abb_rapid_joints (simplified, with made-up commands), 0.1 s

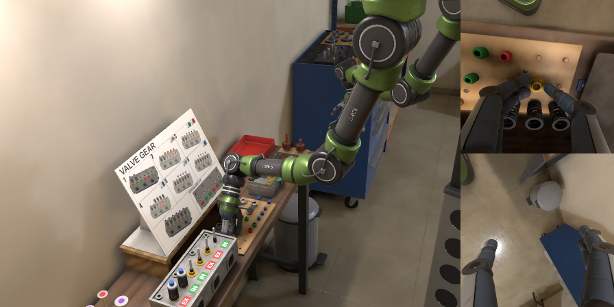R joints 20 21 71 -13 -113 -19, 559 -414 959, 27 -10 -96, 96 -1 27, 126, tips 0 -75 146, 12 74 147, -12 74 147. L joints 9 13 65 -41 -88 -74, 497 364 867, -1 3 -100, -34 94 3, 19, tips 0 19 146, 12 -17 146, -12 -17 146. Torso joints 813. Base. Camera -413 1164 1867, 64 -58 -50, -70 -71 -8
T_ROB_R: MoveAbsJ [19.5,21.2,70.9,-12.7,-113.4,-19.3], v10, fine, tool0;
T_ROB_R: g_MoveTo 126.1;
T_ROB_R: Set_thumb [0.0,-74.8,145.6];
T_ROB_R: Set_index [11.5,73.6,146.7];
T_ROB_R: Set_middle [-11.5,73.6,146.7];
T_ROB_L: MoveAbsJ [9.0,12.8,65.0,-40.9,-88.0,-74.1], v10, fine, tool0;
T_ROB_L: g_MoveTo 19.3;
T_ROB_L: Set_thumb [0.0,19.2,145.9];
T_ROB_L: Set_index [11.5,-17.3,146.4];
T_ROB_L: Set_middle [-11.5,-17.3,146.3];
Set_torso [813.0];
Set_base [0.0,0.0,0.0];

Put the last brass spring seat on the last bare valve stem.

T_ROB_R: MoveAbsJ [19.5,21.3,70.8,-12.7,-113.4,-19.3], v10, fine, tool0;
T_ROB_L: MoveAbsJ [9.1,12.9,64.5,-40.9,-87.7,-73.8], v20, fine, tool0;
T_ROB_L: g_MoveTo 19.7;
T_ROB_L: Set_thumb [0.0,19.4,145.9];
T_ROB_L: Set_index [11.5,-17.7,146.9];
T_ROB_L: Set_middle [-11.5,-17.6,146.8];
Set_base [0.0,-0.1,0.0];
